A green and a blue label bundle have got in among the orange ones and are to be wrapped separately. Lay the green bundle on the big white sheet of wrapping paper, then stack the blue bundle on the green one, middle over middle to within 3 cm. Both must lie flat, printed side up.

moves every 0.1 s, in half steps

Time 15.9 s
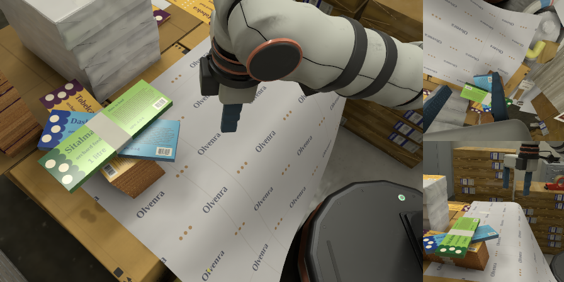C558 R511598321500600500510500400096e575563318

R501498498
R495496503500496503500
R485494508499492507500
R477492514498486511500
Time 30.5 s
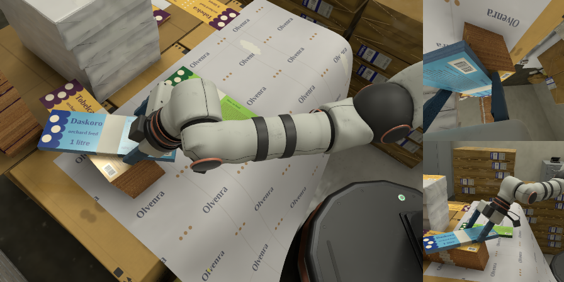C558 R468637327443582504492500400096e566591323

hold
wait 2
R501498498500500500481
hold
hold
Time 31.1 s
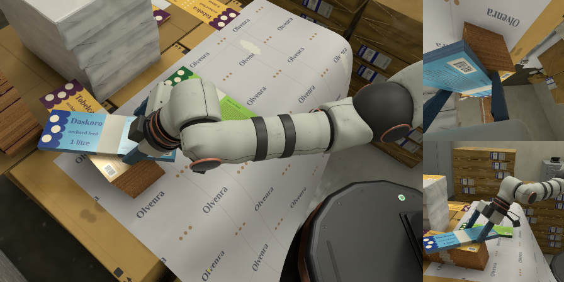C558 R467637327443582504492500400096e566590323

hold
hold
hold
R501494498
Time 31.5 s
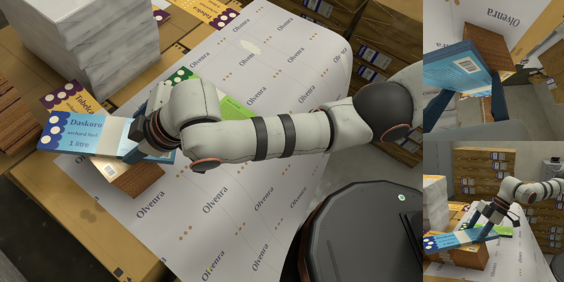C558 R467637327443582504492500400088e566590323

R501486498
R503474500
R506462502
R513460506
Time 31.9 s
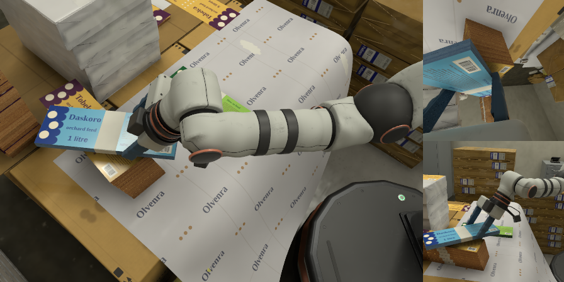C558 R468631327444583504492499400088e566591323

R522470514
R521482516
R511490509
hold
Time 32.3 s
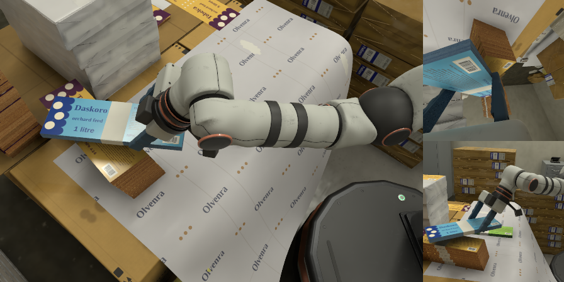C558 R471628330444583504492499400088e569594324

hold
R503496500503500503500
R503496500
hold
R509496505502504501500
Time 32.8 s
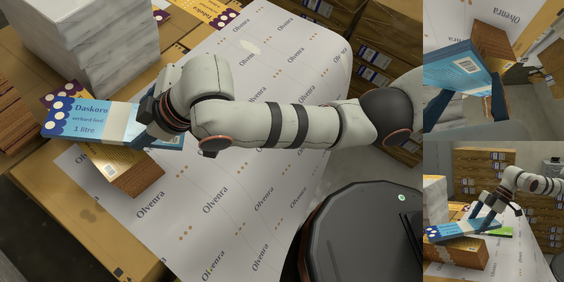C558 R471629330443582504492500400088e569594324

R528496519503508503500
R546496535502514504500
R559496545500520503500
R568500556500524500500
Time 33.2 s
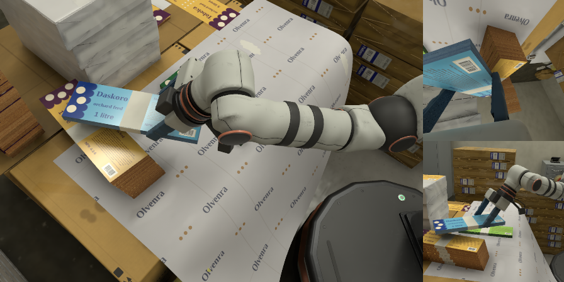C558 R480628337443582511481500402088e576601325

R575504563501528498500
R578510565503532500500
R576522565502534501500
R568538562502532501500
